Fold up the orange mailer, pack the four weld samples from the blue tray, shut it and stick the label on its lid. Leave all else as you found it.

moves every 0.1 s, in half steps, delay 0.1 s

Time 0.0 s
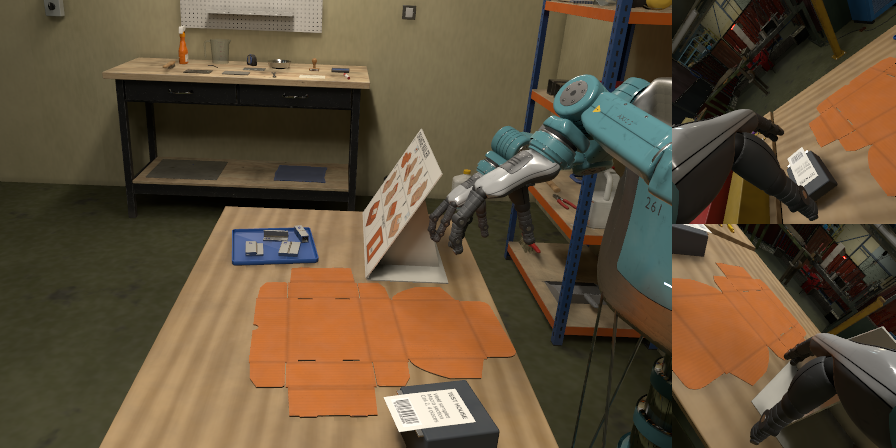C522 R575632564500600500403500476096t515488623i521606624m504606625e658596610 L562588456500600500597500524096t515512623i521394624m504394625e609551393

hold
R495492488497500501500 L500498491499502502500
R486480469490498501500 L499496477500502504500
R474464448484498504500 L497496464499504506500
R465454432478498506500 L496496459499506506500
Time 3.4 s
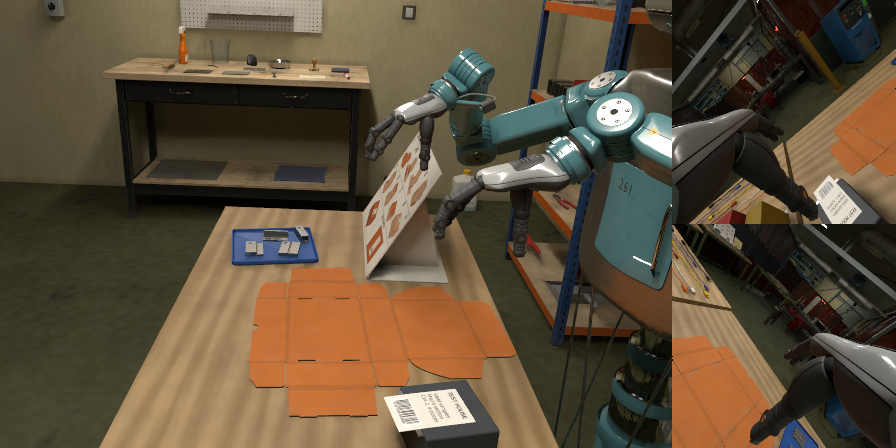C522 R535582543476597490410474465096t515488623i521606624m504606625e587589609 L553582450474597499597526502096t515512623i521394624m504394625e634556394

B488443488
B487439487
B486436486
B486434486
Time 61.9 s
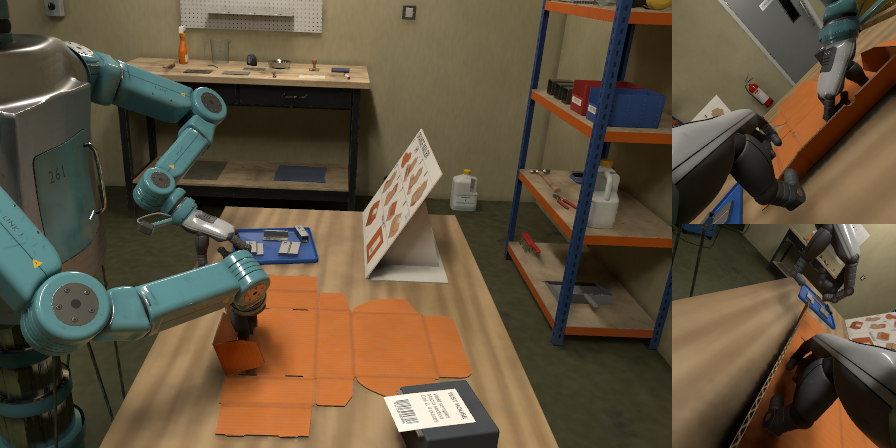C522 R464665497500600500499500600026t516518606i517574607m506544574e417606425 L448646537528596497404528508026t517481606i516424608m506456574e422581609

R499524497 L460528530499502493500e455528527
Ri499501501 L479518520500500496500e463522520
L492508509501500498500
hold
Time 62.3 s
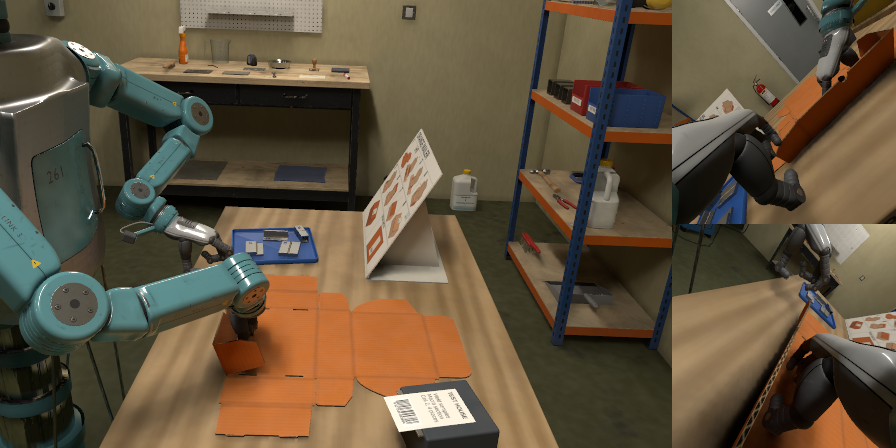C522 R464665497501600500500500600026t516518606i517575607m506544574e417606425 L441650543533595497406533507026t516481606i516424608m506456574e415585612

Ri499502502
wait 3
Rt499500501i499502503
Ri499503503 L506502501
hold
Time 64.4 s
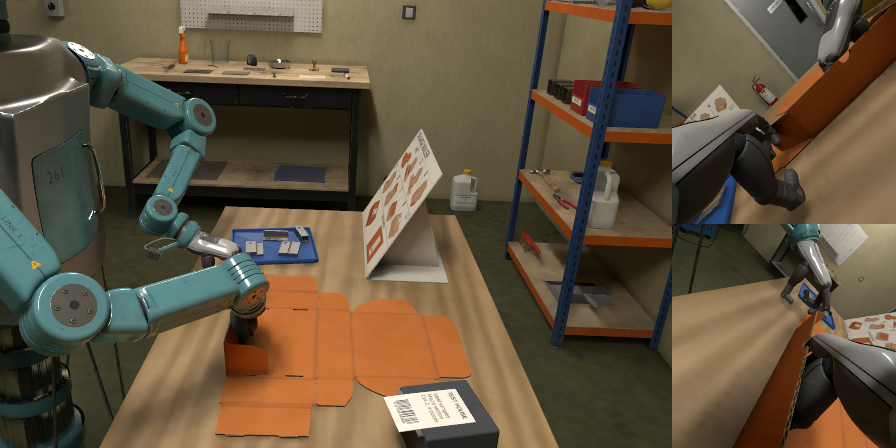C522 R464665497501600501499499600026t516518606i516574607m506544574e417606425 L455658542533594497406533507026t516481606i516425608m506456574e419584609

Ri498507504 L543498474501500507500e526492478
L536498465501500507500e527498469
L528498459501500507500e527500465
Ri498508504 L520500456501500507500e526502462
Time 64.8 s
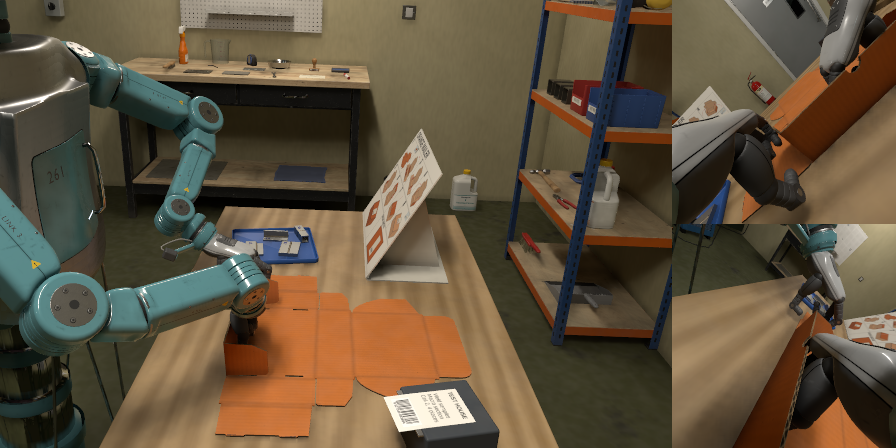C522 R464665497501600501500499600026t516519606i516574607m506544574e417606425 L462657535528596497404528507026t516481606i516425608m506456574e425584603

Rt499499501 L515498453501500510500
L510498450501500510500
L507498456501502510500
Ri498509504 L505498471
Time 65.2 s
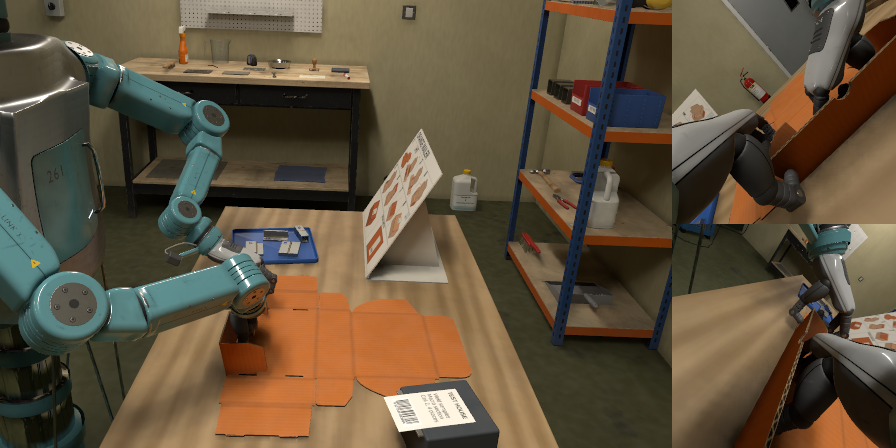C522 R464665497501600501500499600026t516518606i516574607m506544574e417606425 L464657526522598498403522508027t516482607i516425608m506456574e429585595

Lt500499500
hold
hold
Ri498510504 L502496492500496504500i500504500
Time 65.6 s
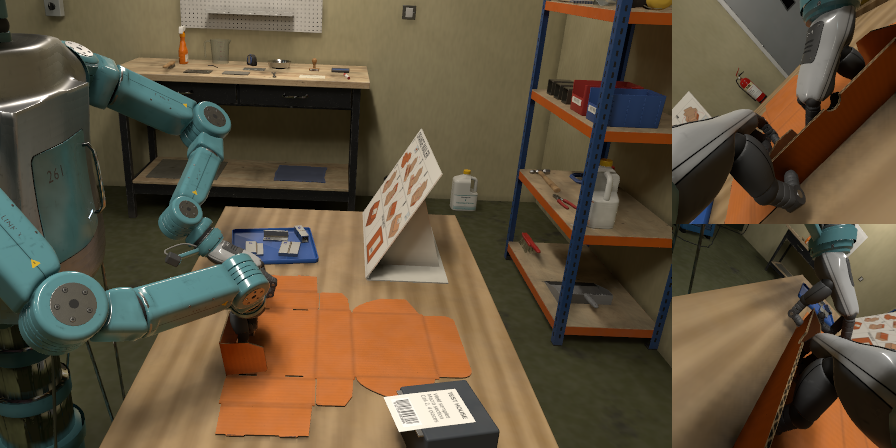C522 R464665497501600501500499600026t516519606i516574607m506544574e417606425 L464657524521598498403521508027t516483607i516425608m506456574e430585594

L501492487501494507500t500499499i501509500
Rt499499502 L501494487501496510500i501512500
L498498492501496510500i500504500
Ri498511505 L496500495501494510500t501495499i500500499m500500499
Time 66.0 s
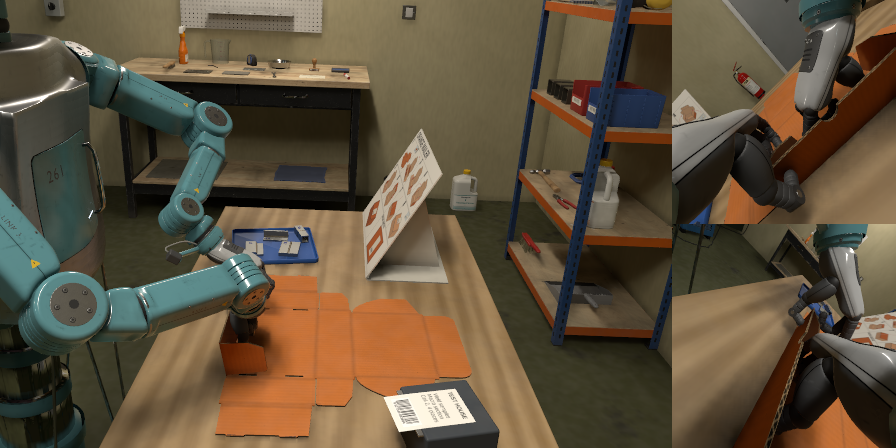C522 R464665497501600501500499600026t516519606i516575607m506544574e417606425 L463655522515599499401515505022t516482606i517435608m506456574e431584592

L495500497500494509500t501489498i501503497m500500497
L497500498500496509500t502484496i502510494
L497502501501496510500t502485496m500500497e507492495
L497500501500494509500t502484495i502511496m500500497
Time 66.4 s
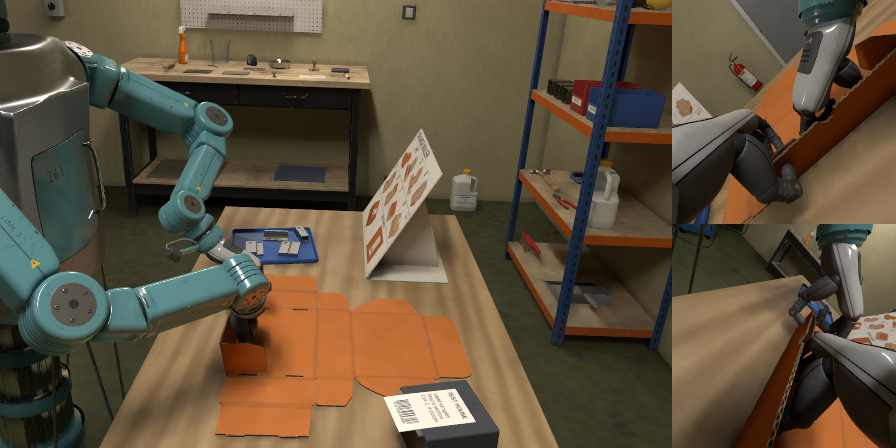C522 R464665497501600501500499600026t516519606i516575607m506544574e417606425 L461656522508600500400508502008t517471605i519441603m506456571e432584591

Ri497512505 L500500500499494506500t502487496i501507499m500500497
Rt498498502 L502500501t502486495i501506500m500500497
Lt502486494i500505500m500500497
Lt502489496i500503501
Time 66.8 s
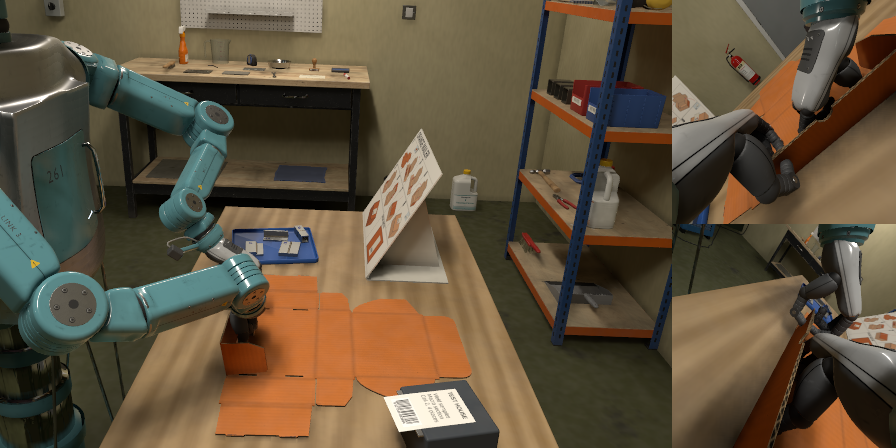C522 R464665497501600501500499600026t516519607i516575607m506544574e417606425 L460655522505600499400505499002t517467606i520447603m506454570e432583591

Lt501494497i499499502m500500497
Rt499498501i497513504 Lt501499499i499496503m500500497
L507502499i499498501m500500499
L507498499t499500500i501501499m500501501
L507496499t500501500i501502498m500501501
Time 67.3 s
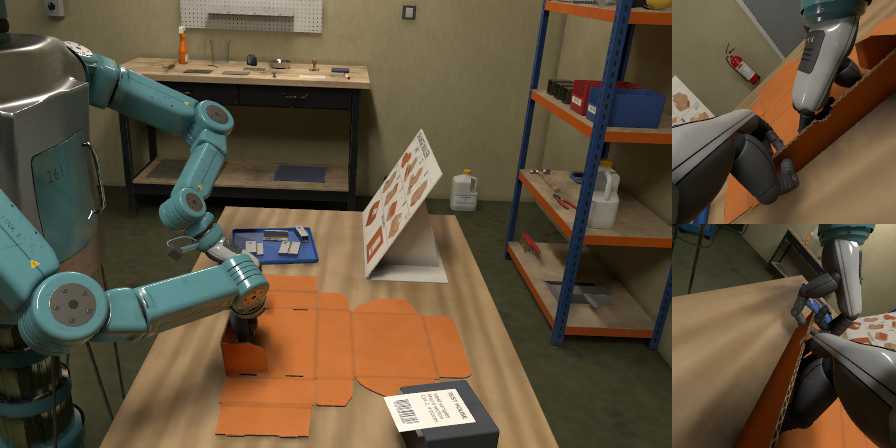C522 R464665497501600501500499600026t516519606i516575607m506544574e417606425 L460655522505600499400505500004t517467607i519444605m506452570e433583591

Rt499497502 L506496501t500502500i500500499
L504496500t500502499i499498499
Lt500502500i499497500
Lt499508499i498489502m500501501
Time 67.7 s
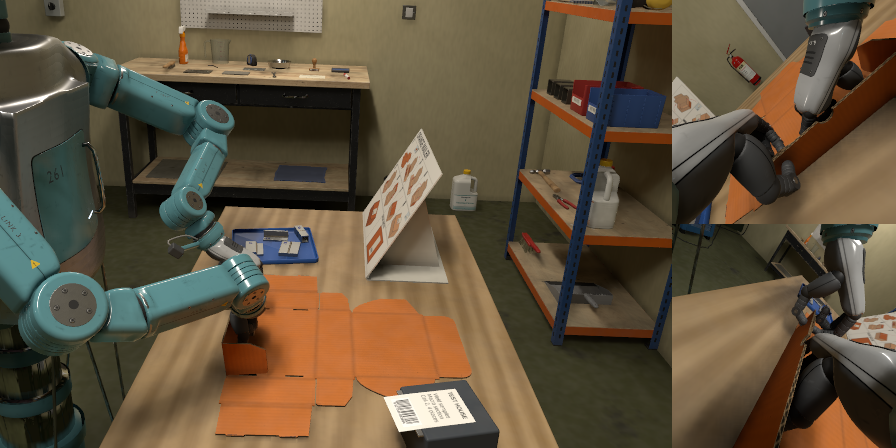C522 R464665497501600501500499600027t516518607i516576608m506544574e417606425 L461654521506600499400506499007t517470607i519444604m506453570e433583591

Rt499497501 Lt499514499i498484503m500503503
Lt498519502i497481506
Lt498522510i497480513m500503503
Ri498511504 Lt499515516i498482517m500502502
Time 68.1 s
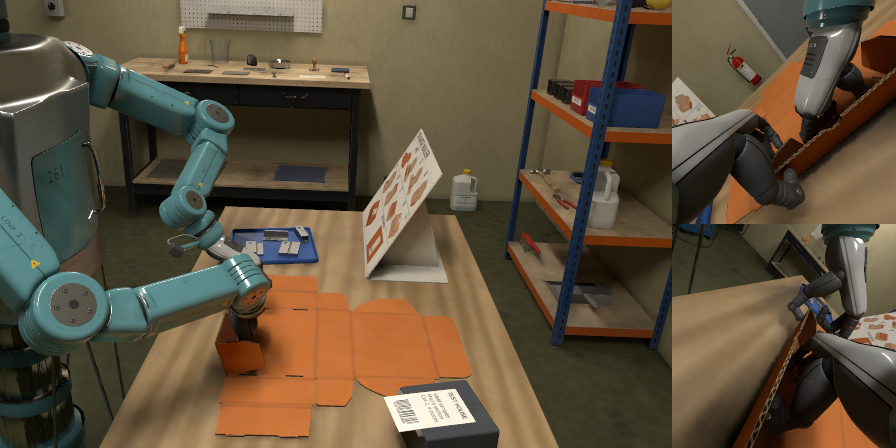C522 R464665498501600501500499600027t516518607i516576608m506544574e417606425 L461654521506600499400506499031t516487608i516426609m506456573e433583591

Lt500507513m500502502
Ri498510504 L501504503
Lm500500501
L502502501t500498500
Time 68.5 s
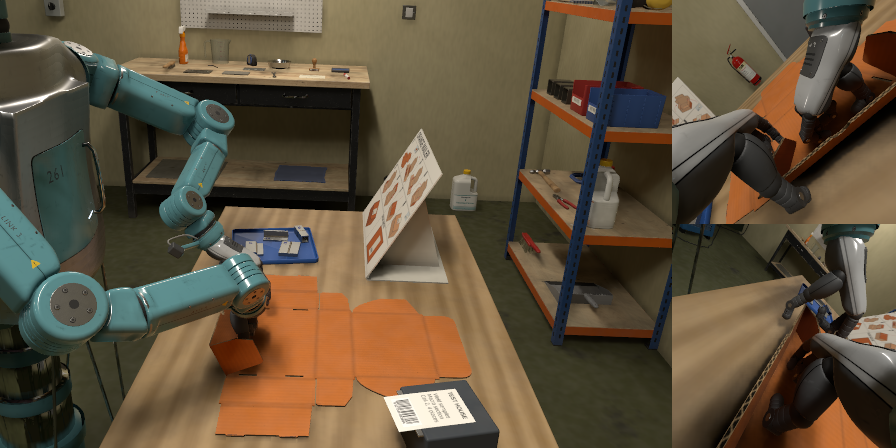C522 R464665498501600501500499600027t516518607i516576608m506544574e417606425 L460654522506600499400506499048t515498624i515411624m506458576e433583591

hold
hold
R498510496t498490505i497518507 L503490499
R498494496t496482512i497526513 L502478501
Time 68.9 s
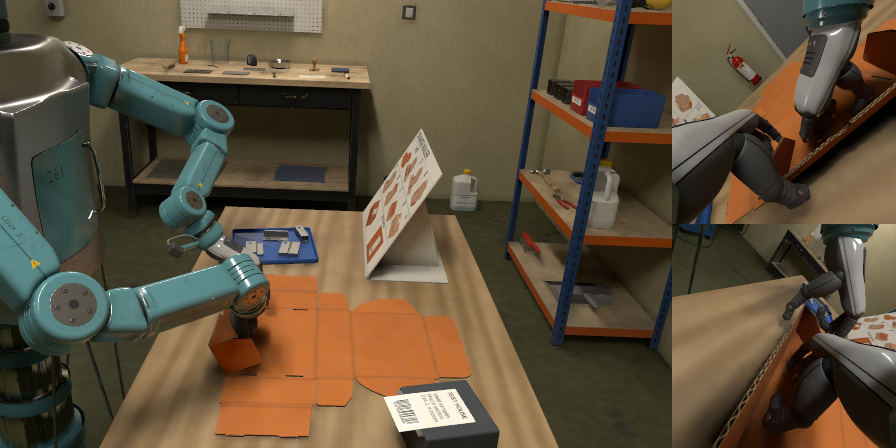C522 R464665498501600501500499600027t516518607i516577608m506544574e417606424 L460654522505600499400505499047t515496623i515411624m506458576e433583591

R498476499t497481515i498524515 L502470501m500499499
R498462499t499491511i501513511 L503466502m500499498
R500450500t502498505i503497505 L509464505501502498500e509474508
R500440500t503506501i502489501 L514466508t498500500
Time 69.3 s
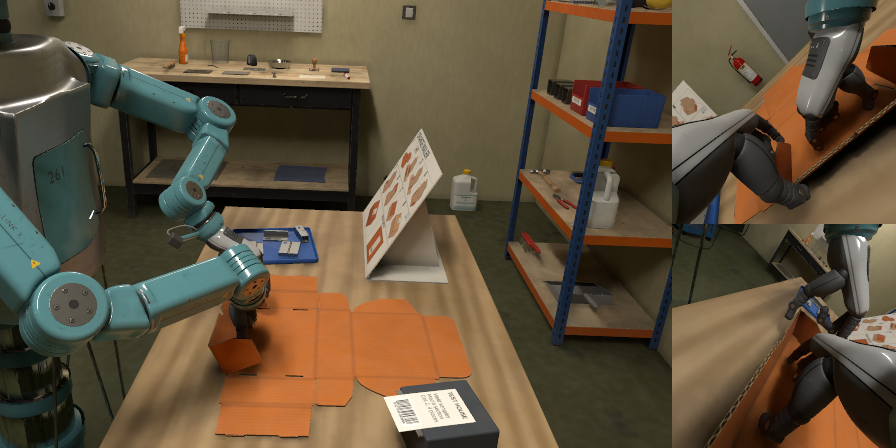C522 R464658497500600500500500600058t513499623i514601624m506544574e418604422 L461647522506600499400506499048t515496623i515411624m506457575e434579593

R500440500t502504500i500490499 L525472512499504497500t500499500
R501442498 L537480519499508495500
R511452488503506499500 L553494528498512492500t501500500
R526464475505514499500 L564502534499514490500
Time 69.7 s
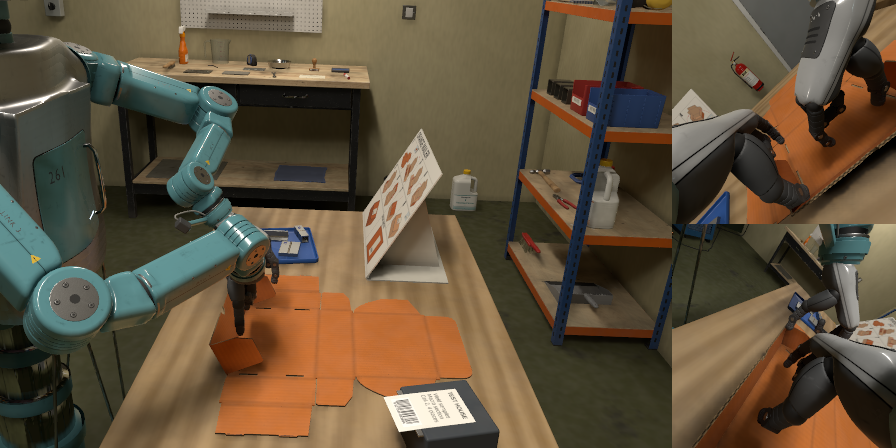C522 R464645497501600500500500600048t515504623i515589624m506544574e420601419 L467642525509600498400509504047t515496623i515411624m506456574e433574598

R548482456507526495500 L570506535499514490500e489482528
R565498438511536493500t499500500 L572506536498514487500e491482525
R573506429513540494500 L571506538498514487500
R574508427514542492500 L567506536497514489500
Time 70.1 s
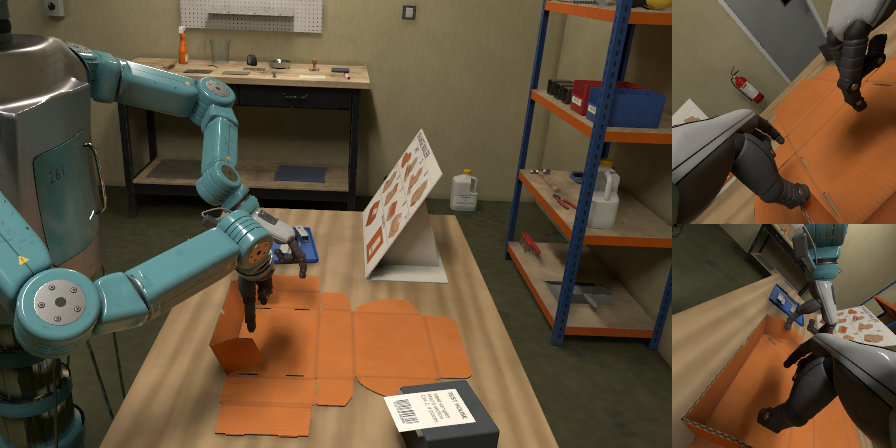C522 R475642487505600506521493598048t515504623i515589624m506544574e417601412 L483643532517599496402517514047t515496623i515411624m506456574e431571603

R576506428512542491500 L566508538497514489500
R575508430512542491500 L563510536497514489500
R571510432512544491500 L554514535497514489500
R564514435512544491500 L546518533497514489500
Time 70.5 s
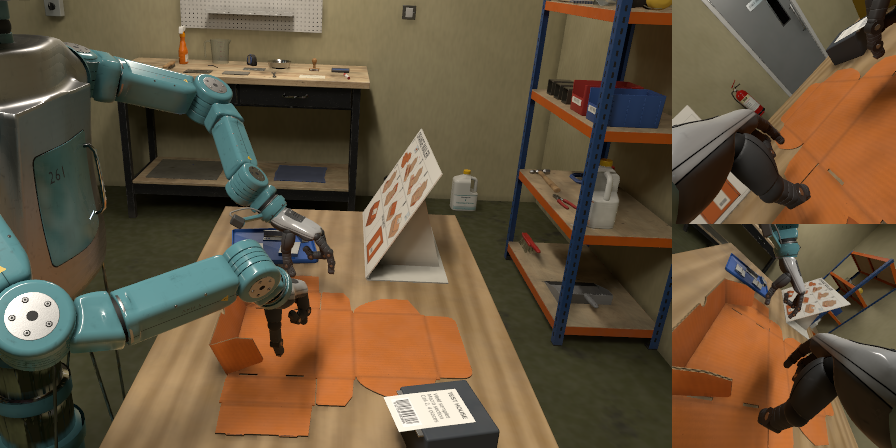C522 R491643472513598513549482585048t515504623i515589624m506544574e413602408 L497645540523597492406524524047t515496623i515411624m506456574e429571606

R558518443512544491500 L540522534497514489500e490514506
R552524449512544491500 L536524534497514489500e489518503
R546530455513546489500 L531524534497512489500e487524502
R539532460513546489500 L527522529497512489500
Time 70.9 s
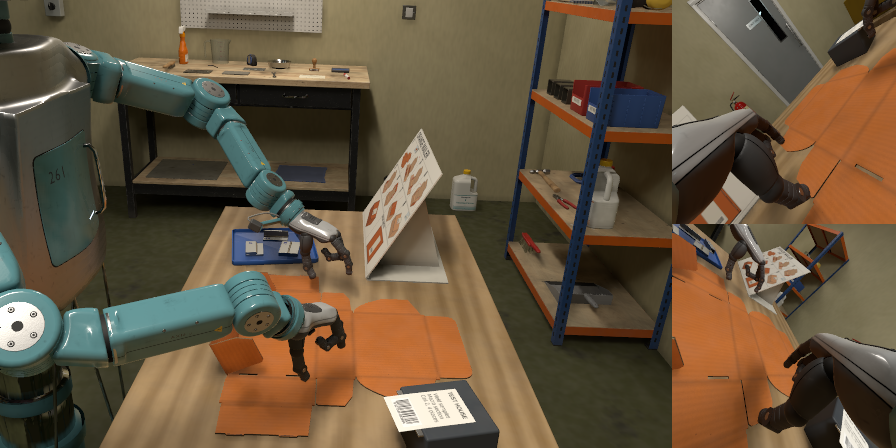C522 R504647460524596516572472563048t515504623i515589624m506544574e410605409 L505649547529595488411532533047t515496623i515411624m506456574e427575607

R532528468512538491500 L523518525498510492500
R526522475508530493500 L519516523499508493500
R514514487505518496500 L511510513
hold
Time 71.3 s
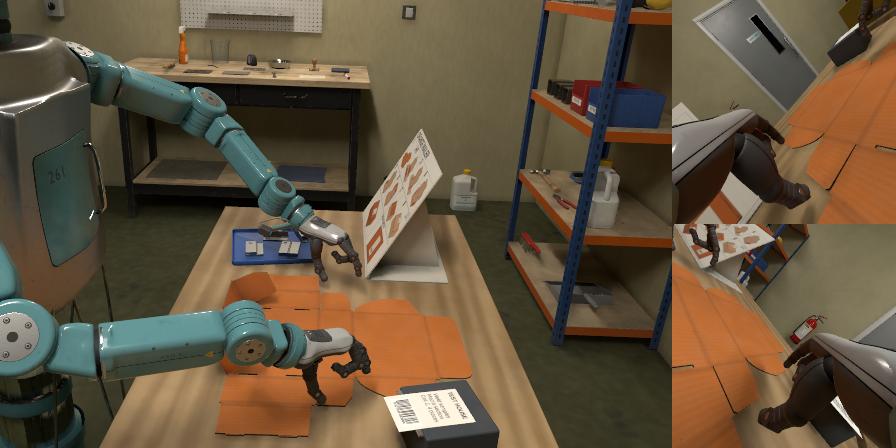C522 R510652453533593516584463541048t515504623i515589624m506544574e407609413 L510653552534593485416537539047t515496623i515411624m506456574e425580606

hold
hold
R502500501
hold
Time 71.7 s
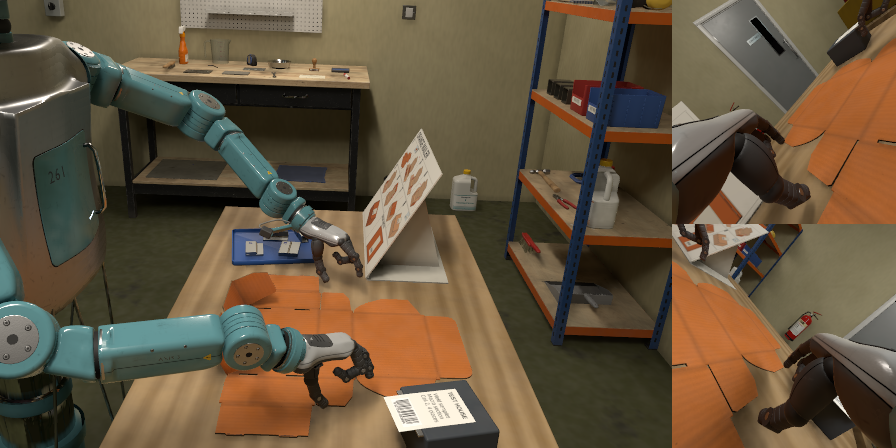C522 R511653453534593516584463540048t515504623i515589624m506544574e407609413 L510653552534593484416537539047t515496623i515411624m506456574e424580606

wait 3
R497500501 L500498500
hold
R498500499
hold
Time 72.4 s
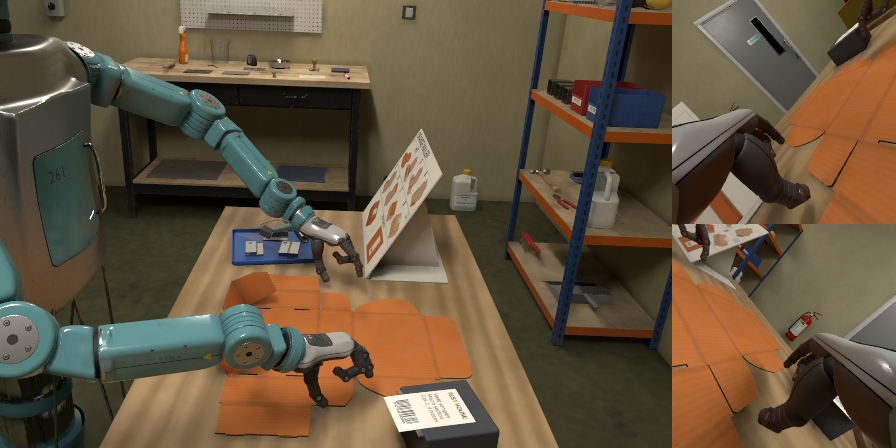C522 R510653453534593516584462540048t515504623i515589624m506544574e407609413 L510653552534593484416537538047t515496623i515411624m506456574e424580607

hold
R500512500 L504512498
R500522500500502500500 L506522497500502500500
R498524503 L501524494
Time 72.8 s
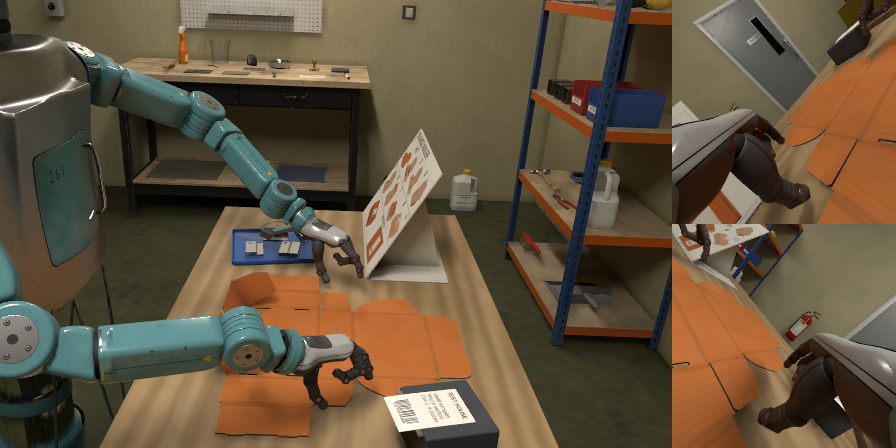C522 R510655453534593516584463539048t515504623i515589624m506544574e407610414 L511655551534593484416537539047t515496623i515411624m506456574e425582605

R494520506 L495518493
R485512514 L486510488
R480504519t498500500 L480504479
R480504511 L481504480t497500500
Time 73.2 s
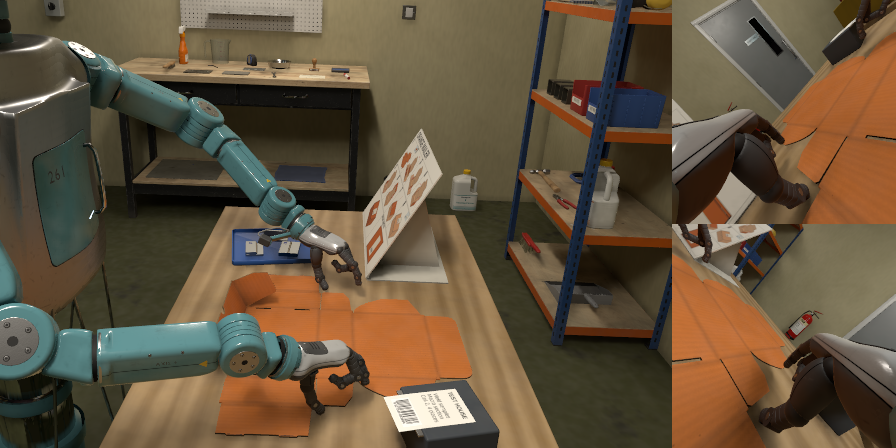C522 R508657456534593515584462539047t513505623i515589624m506544574e405611415 L508657549534593484416537539046t514495623i515411624m506456574e424584604

R480504498t499499500 L484504484498502499500
R480502491500502500500 L485504487
R482502487 L487502490t501502500
R494494487t500497500 L497494498t502503500
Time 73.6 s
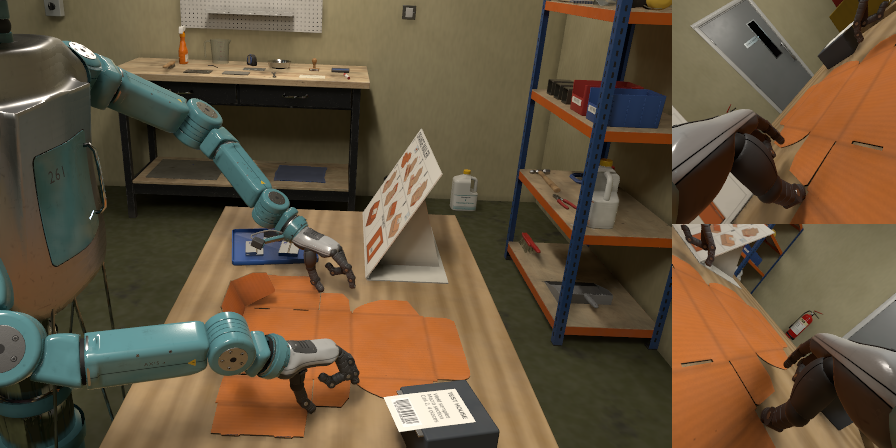C522 R504657454534593515584462538045t512506623i515589624m506544574e400613414 L505657546534592483417538540045t511493623i515411624m506456574e423585605

R504488489 L506488506t503504500
R508488493t503498500 L509488505500500500500t504502500
Rt503500500
Lt502499500
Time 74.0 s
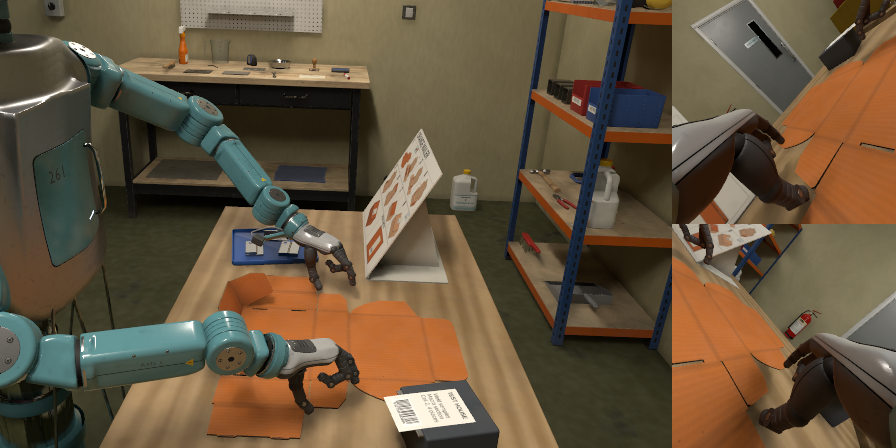C522 R505655453534593515584462538048t514504623i515589624m506544574e401612412 L506655547534593483416538540048t515497623i515411624m506456574e423583606

L500500500
hold
R499496502497494501500t500503496i500494492 L498496499502508501500t500497496i500505492
R498490503494480503500t500508489i501489484 L498490496508520502500t500492489i501511483
R497488505488466505500t500511484i501489485 L498488496511534504500t500489484i501510484
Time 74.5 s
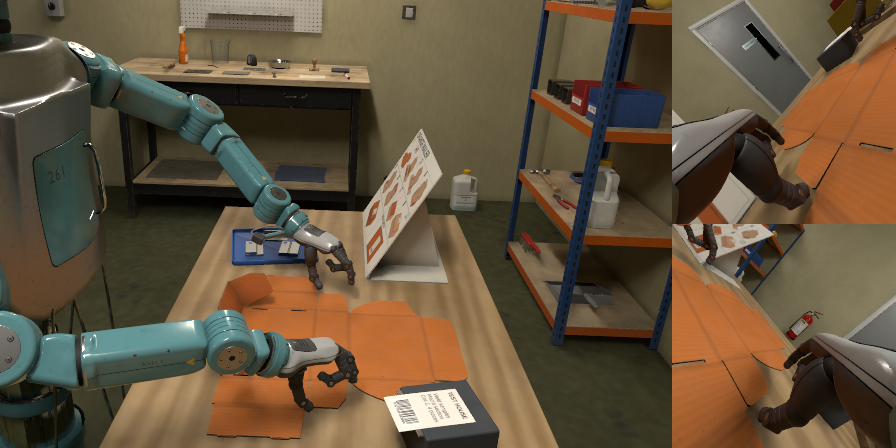C522 R505654454533593515582464544040t515508619i515582616m506544574e403610410 L506654546532593483419536546039t516492619i515418616m506456574e425581606

R495494504485454505500t501510487i501498492 L497494494515546506500t500490487i500502492
R494502506484446507500t500504493i500498497 L493502492517554507500t500496493i500502498
R493512508483444506500t500503498 L493510492518556505500t500498498
R494518510483444506500t500502499i500496499m500500499 L493520492518556505500t500499500i501505499m500500499
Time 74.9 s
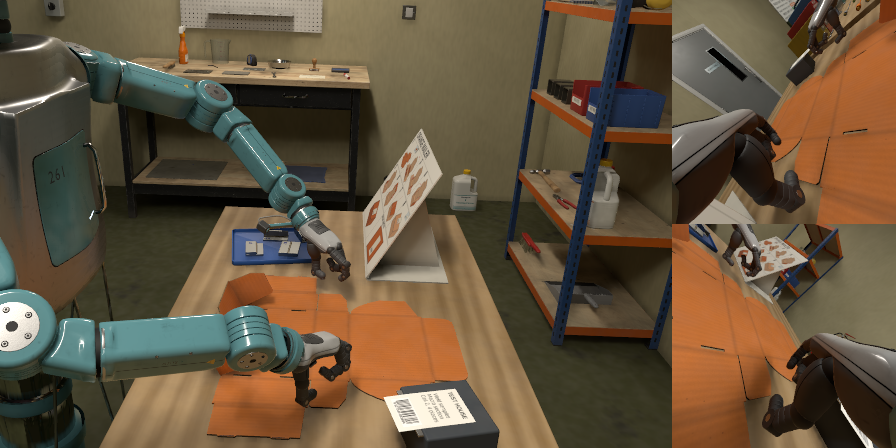C522 R503655455523596514562474574028t516517607i516577607m506544574e413601407 L504655545523596484441526576028t516483607i516423608m506456574e432573601

R496524511483444506500t500501500i500499501m500499500 L494526490517554507500i500501500m500500501e529510445
R497522510484450507500i500500501 L494524490517550507500m500500501e524518442
R495520509487458506500 L493522492515542506500e520518445
R494512506491472504500 L497512494510528503500e513510457
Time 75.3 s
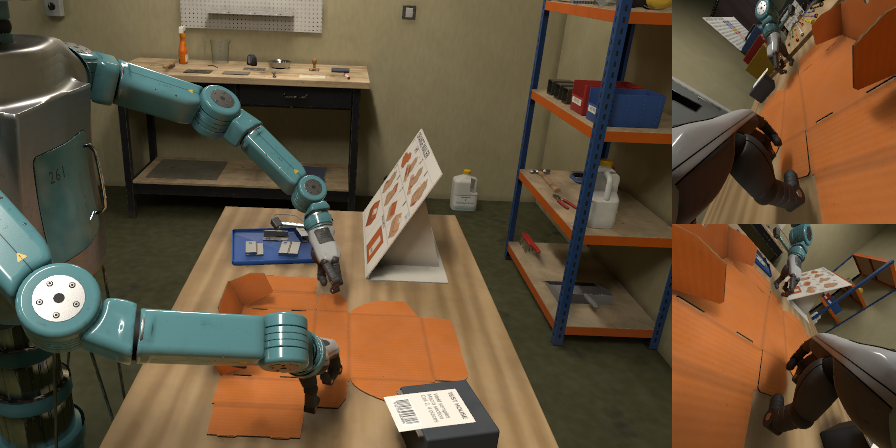C522 R502660457514598510532486594026t516518607i516576608m506543574e423596416 L503660543514598489472515595026t516482607i516425608m506457575e437575590

R496506502495486501500m500501500
R500500500 Lm500500499
hold
hold
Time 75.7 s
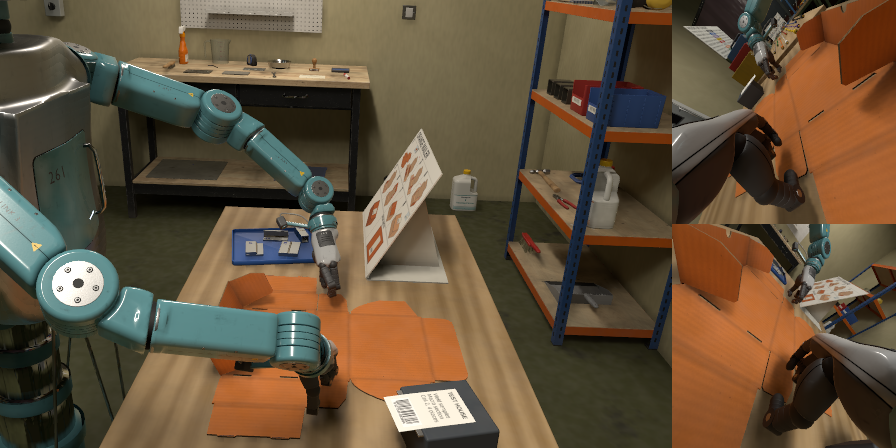C522 R501660457513599509526488596027t516518607i516576608m506544574e425595418 L503660543513599490477513596026t516482607i516424608m506456574e438576587

R504512505 L502512504
R506524510 L505524507
R504524509 L504526505
R503516506 L503518499
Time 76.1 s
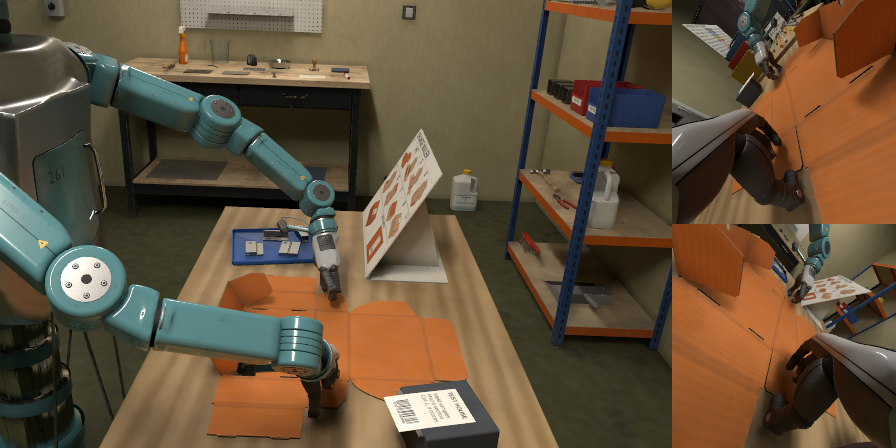C522 R502664458513599509526488596027t516518607i516576608m506544574e427595422 L503664544513599490477513596026t516482607i516424608m506456574e437580584

R500508509 L500508491
R499504513 L499504486
R499504513 L499504486t501500500
R500504516 L498504483
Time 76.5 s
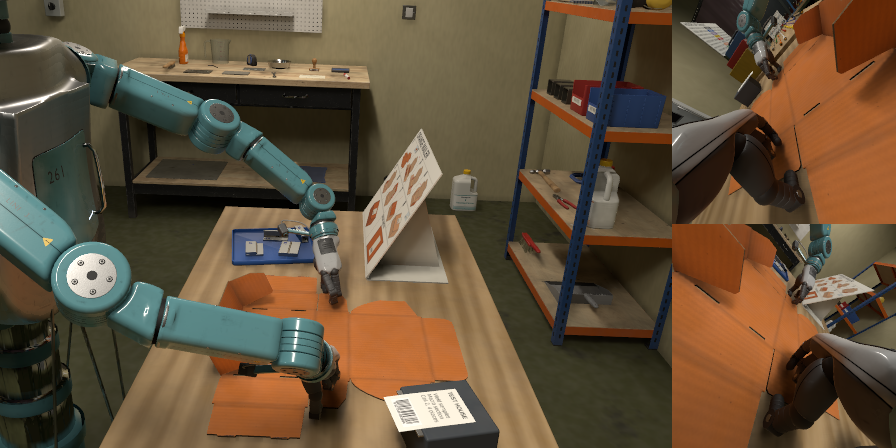C522 R502665460513599508526489596028t515517607i516576608m506544574e427595424 L504665543513599491476512596027t515483607i516424608m506456574e437580582

R501502514 L498502483
R499500513t502502499 L499500486
R500498512t502503499 L498496487t502497499
R499494511t502504498 L498494487
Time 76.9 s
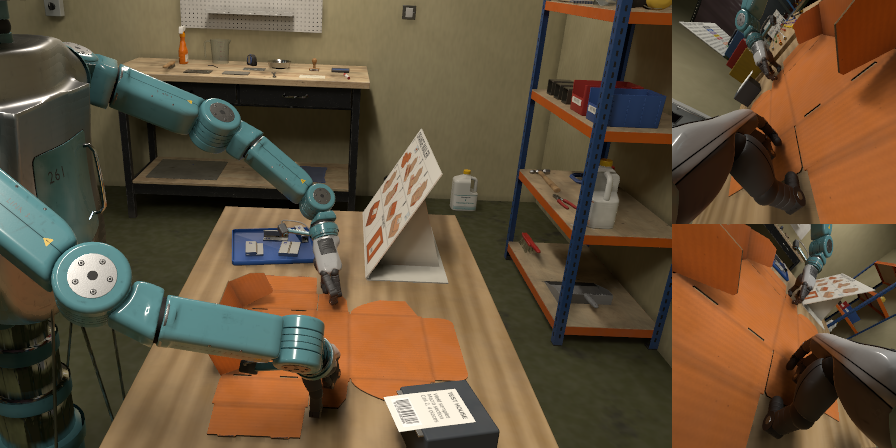C522 R502664460513599508526489596029t515516608i516576608m506544574e427595424 L504664542513599491476512596029t515484608i516424608m506456574e438580583

R500490512 L499490486t502496498
R499486513t502505498 L497486485
R500480516t502505497 L497482485t501495498
R499478518t501506497 L496478482t501495497
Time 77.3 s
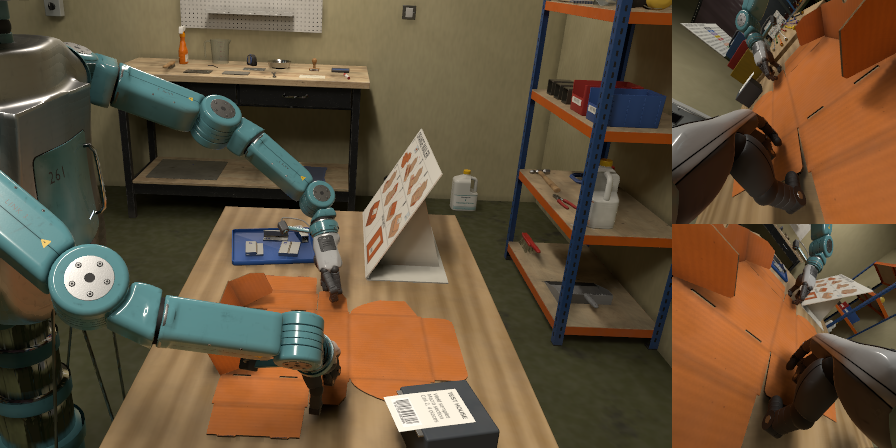C522 R502662460513599508526489596029t516516608i516576608m506544574e427595422 L504662542513599491476512596028t516484607i516424608m506456574e438578585

R500474521505500499500 L498474478496502500500t502495497
R500470525508500498500t501506497 L499470474493502501500t502494497
R498468531510500499500t502506496 L497468469491502500500
R498468536512500500500t502506496 L496468466489502499500t502496498
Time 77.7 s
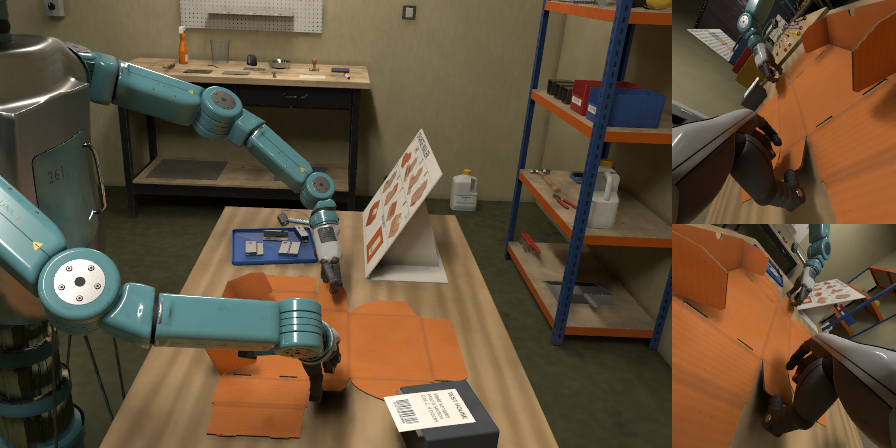C522 R502655462514598511526486596027t516518606i516576608m506544574e425595418 L504655540514598488477515596026t516481606i516424608m506456574e438573588

R499472538514498499500 L497472464485502498500
R500480541515498497500t502503498 L497478464485500498500t502498499
R498486540515498497500t502500500 L497482464485500498500t502500500
R500482537515500495500 L500478468484500496500t501501501
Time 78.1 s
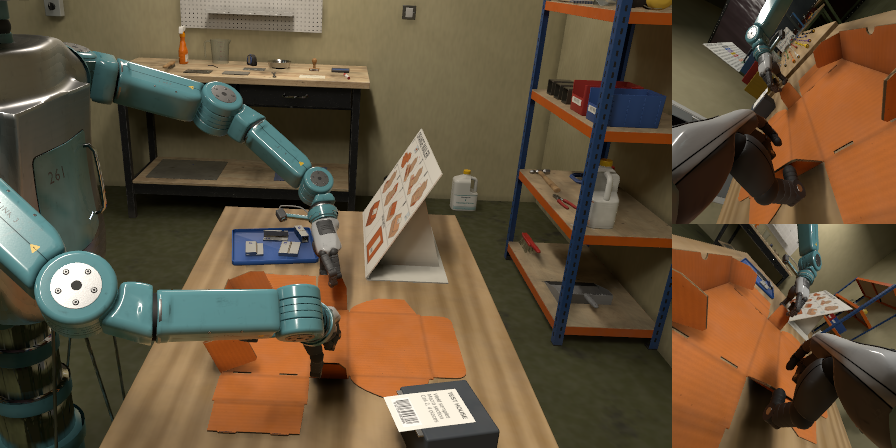C522 R502650470515597521524476594022t518523604i516576608m506544574e425596419 L503650532515596478478525594023t518478604i516424608m506456574e438572590

R500482532515500495500t499497502 L497480469486502497500t500502501
R499488530515500495500t498496502 L497486469486502497500t499502501
R501494531516502496500 L500496468484498496500t498502501
R500502532518506496500 L500502468482494495500t498502501
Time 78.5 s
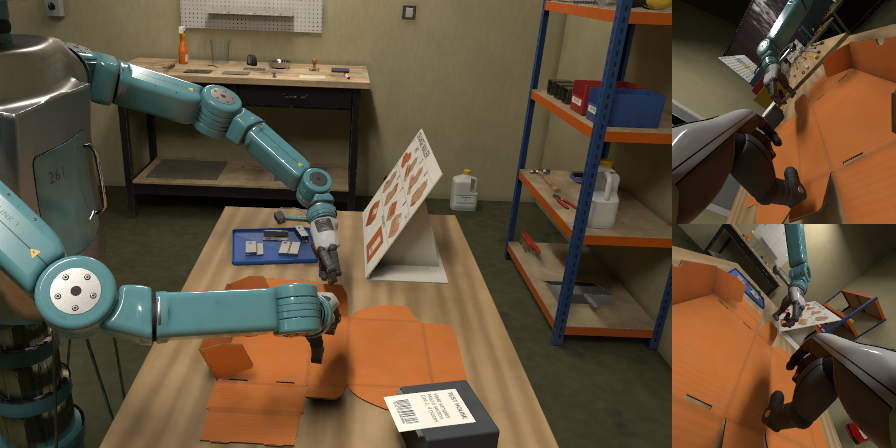C522 R502647477519593531523465591026t517519606i516576608m506544574e423599421 L503646525518593468479535591025t518480606i516424608m506456574e437575590

R500508532519508495500 L500508468481492494500
R500516532520508493500 L500514468481492494500
R501520531518508492500 L502520469481492494500
R500522528517508494500 L501522470481494494500
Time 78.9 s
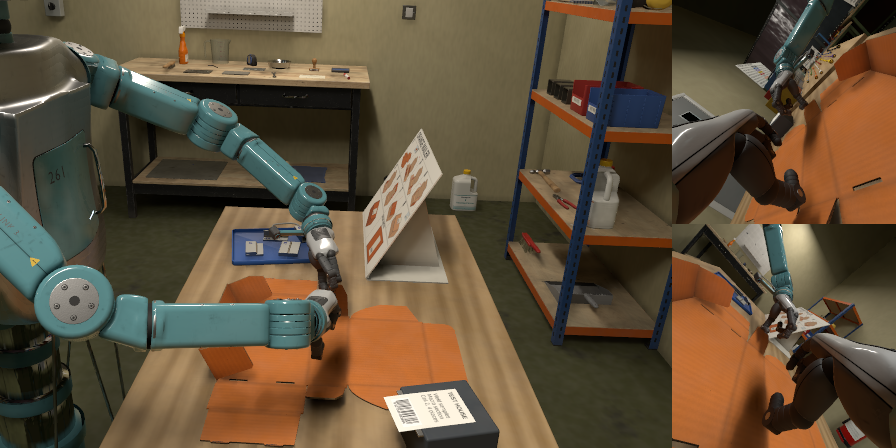C522 R503649484525587542526452584026t517519606i516576608m506544574e421603426 L504649518524587457476548584026t516482606i516424608m506456574e434584587

R500524525517508494500 L500524475481492494500
R502524522518508492500 L499524477481492494500
R501524519518506492500 L499524481483492493500
R501522514516506493500 L499524486485492494500
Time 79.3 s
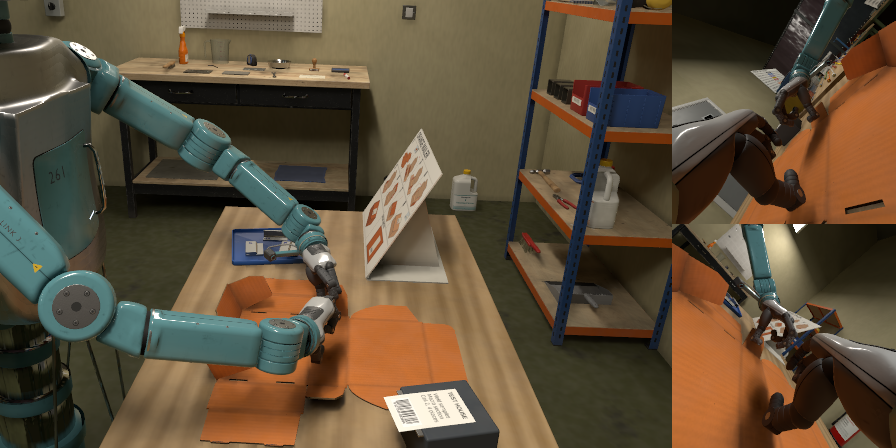C522 R503654489532579552528440575026t517519606i516576608m506544574e419606433 L504653513530579447475560575026t516482606i516424608m506456574e430593581

R500522512510506494500 L500522488487494495500
R501516507506504497500 L501516494493496496500
R500482496492498502500 L502482504508502502500
R500446484477490508500 L500446516523510508500
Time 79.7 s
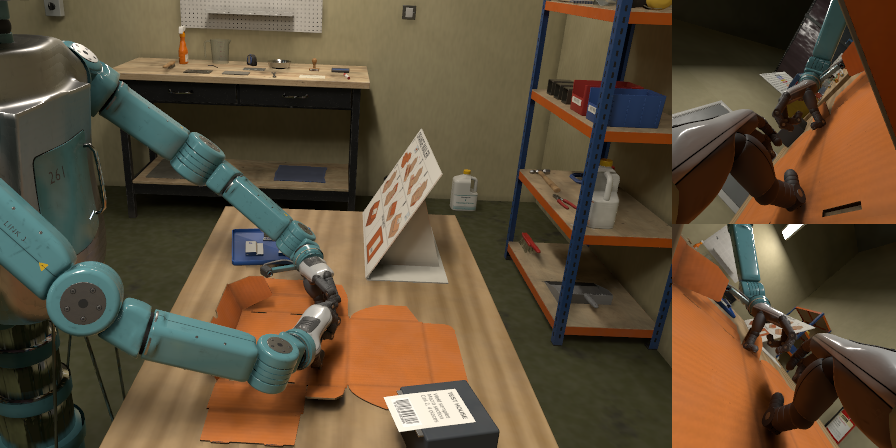C522 R504655490535577554528437572026t517519606i516576608m506544574e419607435 L504655511533577445474563573026t516482606i516424608m506456574e429596578

R494434469471486511500 L494432531531514511500
R488442456470486513500e516464424 L488444546531514511500
R479458435470486513500 L482460568531514511500
R470474419471484511500 L473474584531516511500
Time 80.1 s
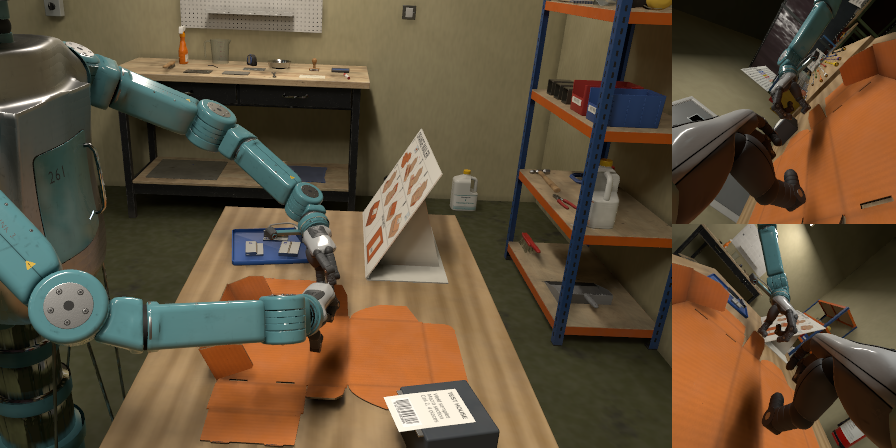C522 R501644481523590538525457587026t517519606i516576608m506544574e420601419 L501644522522589461478544587026t516482606i516424608m506456574e434577593

R465486411472484509500 L466486591529516510500
R463496412475486507500 L463498589526514508500
R456512415478488506500 L458512586522512506500
R450524418482490504500 L453524583519512504500
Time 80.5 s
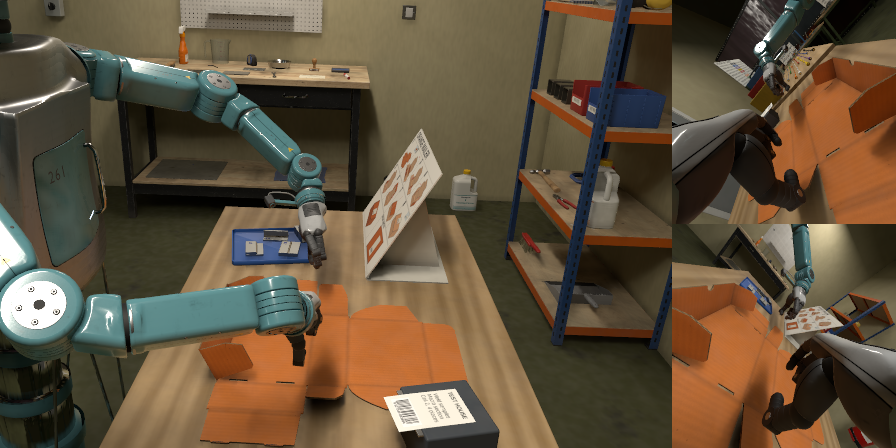C522 R492643461515596522517475595026t517519606i516576608m506544574e417597406 L493643541515596477485526596026t516482606i516424608m506456574e432566604

R448530422485490503500 L449532581517512503500
R449532423485490503500 L449534577517510503500
R454538430486492504500 L456538569514508503500
R461544443489494503500 L464542555511506501500
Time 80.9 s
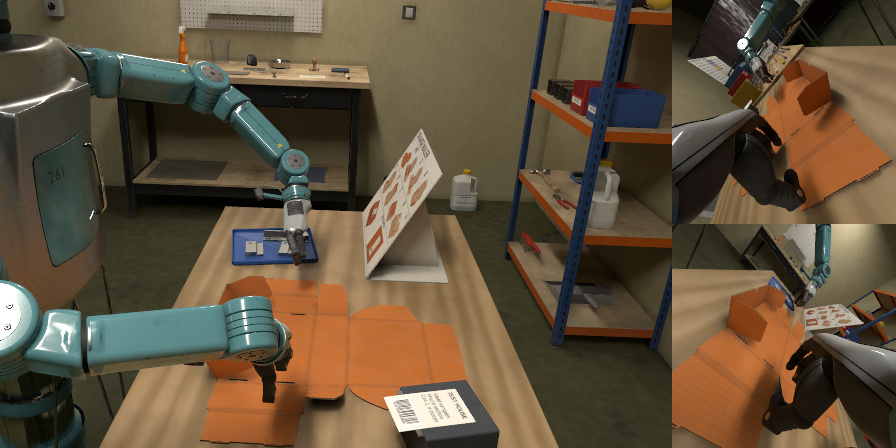C522 R481650445513598512511487598026t517519606i516576608m506544574e409596396 L483650558512598487492514599026t516482606i516424608m506456574e426565612

R478552467494496503500 L477554536508504502500
R492556486 L491556516
R498538496 L498538503
R500514500498500499500
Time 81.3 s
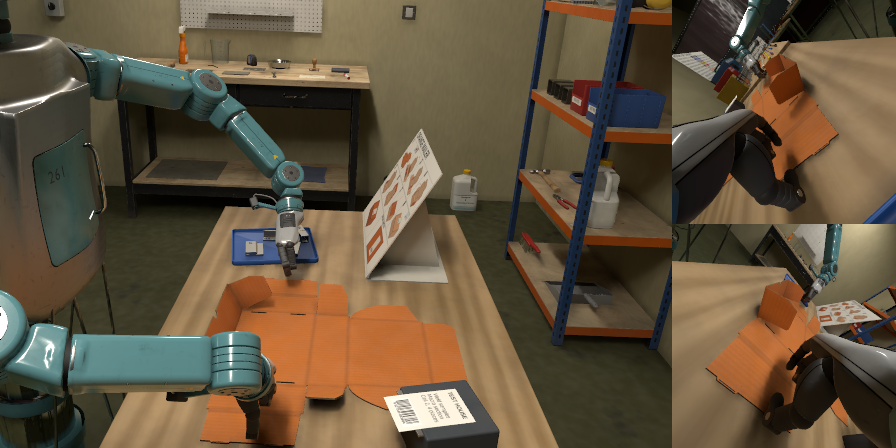C522 R478660440511599510509489599026t517519606i516576608m506544574e407598397 L480660563511599490494511599026t516482606i516424608m506456574e425570611

R500500500
hold
hold
hold
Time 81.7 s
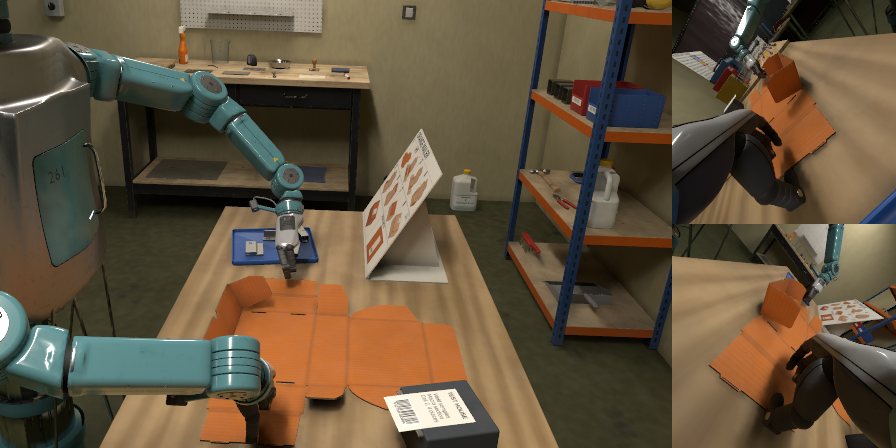C522 R478660440511599509509490599026t517519606i516576608m506544574e407598397 L480660563511599490493511599026t516482606i516424608m506456574e425570611

R522480506510508499500 L523484481492496498500
R543462513518516496500 L542468462483490497500
R553458516521518496500e519494511 L552462454480488498500
R553466521521518496500 L552466454480488498500
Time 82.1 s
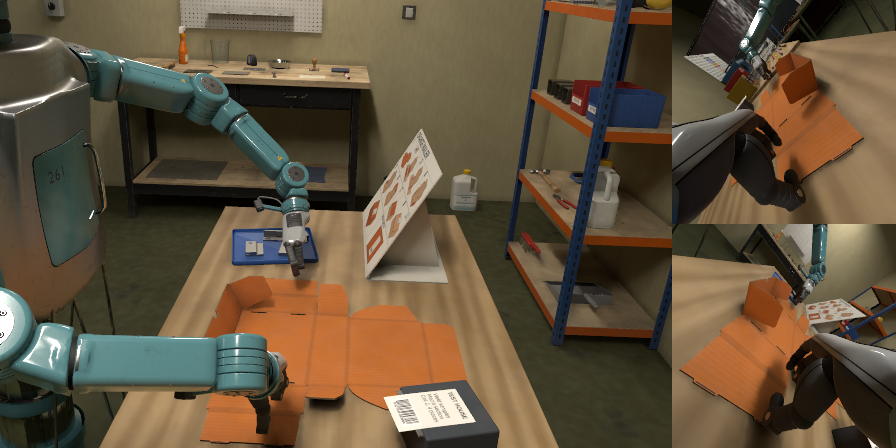C522 R485654443514597518518480596026t517519606i516576608m506544574e409598399 L487655556513597482488520597026t516482606i516424608m506456574e427571608

R554478526521516496500 L554474453481486496500
R555490533518516496500 L557484452483486497500
R554498535514514496500 L557494452484486496500
R546508533512510495500 L553504456484488496500
